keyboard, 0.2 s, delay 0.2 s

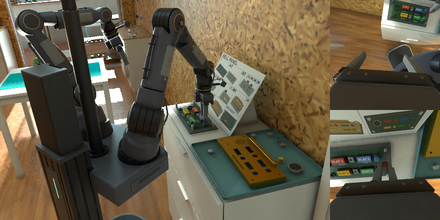R 140 604 1201, 0 100 -1, 24 -1 -97, 16. L -225 369 1388, 29 95 10, 32 0 -95, 110. Base. Camera 1493, -3 43 90, 100 7 0

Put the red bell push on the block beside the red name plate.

R> a6 f4 w39 x16
